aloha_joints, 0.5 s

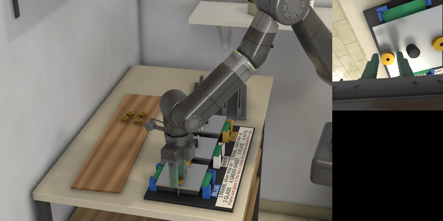R joints -46 52 77 0 52 -129, 493 359 70, 0 0 -100, -8 -100 0, 35. Torso joints 469. Base. Camera 17 1526 948, 35 -81 -47, -92 -39 -2
[-0.809, 0.899, 1.337, -0.001, 0.908, -2.254, 0.32, 0.469, 0.000, 0.000, 0.000]

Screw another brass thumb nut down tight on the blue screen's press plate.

[-0.808, 0.898, 1.340, 0.000, 0.901, -2.911, 0.00, 0.469, 0.000, 0.000, 0.000]
